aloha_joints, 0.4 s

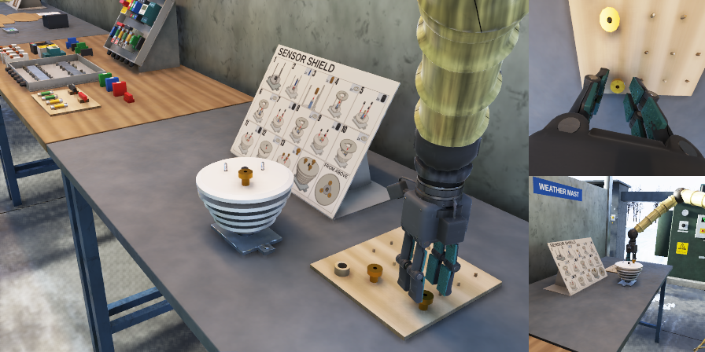R joints 141 71 -2 98 -78 -47 -38, 564 -695 59, 0 0 -100, 75 -66 0, 37. Torso joints 775. Camera -137 -812 555, 78 44 -43, 49 -87 0
[2.467, 1.233, -0.031, 1.716, -1.362, -0.829, -0.671, 0.33, 0.775]

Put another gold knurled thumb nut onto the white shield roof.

[2.402, 1.239, 0.006, 1.683, -1.339, -0.809, -0.695, 0.33, 0.775]
